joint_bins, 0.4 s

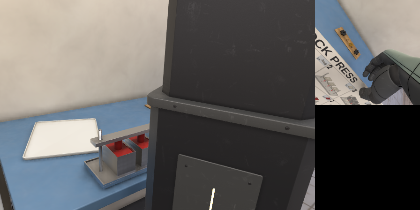R joints -11 22 107 10 -95 -55, 654 130 272, 27 -31 -91, 49 86 -15, 30, tips 19 32 149, 31 81 150, 8 81 150, -13 49 80. Torso joints 771. Base. Camera -507 -19 448, 88 34 -33, 38 -92 6

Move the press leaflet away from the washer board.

132 120 128 130 136 124 67 128 128 128 128 128 128 128 128 128 128 128 128 128 128 128 128
